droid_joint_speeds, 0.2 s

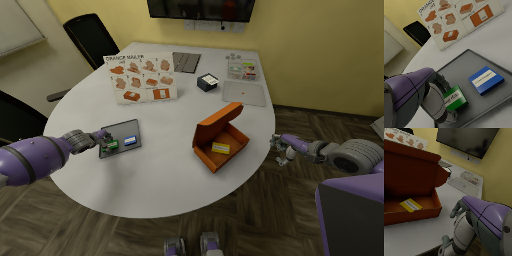R joints -37 65 31 125 53 -37 37, 339 -359 891, 2 24 -97, 99 -10 0, 29, tips 16 17 107, 16 77 107, 6 43 74, -10 40 66. L joints 67 59 -81 80 32 -36 67, 525 386 776, 0 0 -100, -97 -25 0, 45, tips 15 -16 124, 23 -76 125, 6 -76 125, -10 -40 63. Torso joints 478. Base. Head -6 52. Camera 137 -8 1361, 61 -6 -79, -11 -99 0

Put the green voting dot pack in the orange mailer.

[0.00, 0.00, 0.00, 0.00, 0.00, 0.00, 0.00, 0.70, 0.000, 0.000, 0.000, 0.000, 0.000, 0.000, 0.000, 0.000, 0.000, 0.000, 0.000, 0.000, 0.14, 0.20, 0.06, 0.33, 0.18, -0.22, -0.13, 0.68, 0.000, 0.000, 0.000, 0.000, 0.000, 0.000, 0.000, 0.000, 0.000, 0.000, 0.000, -0.006, 0.000, 0.000, 0.000, 0.00, 0.00, 0.00]
